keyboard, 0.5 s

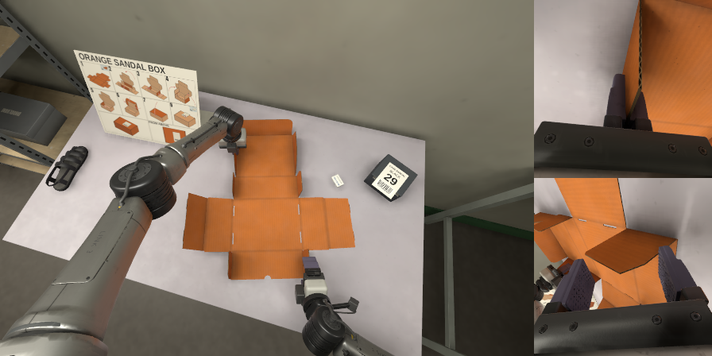R 122 719 -17, -1 74 67, 1 67 -74, 74. L -119 761 413, 0 100 -1, 100 0 2, 1. Base. Head 0 69. Camera 804, 0 93 36, 100 0 0

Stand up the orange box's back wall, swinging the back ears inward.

R> a1 r21 w32 k5 L> x1
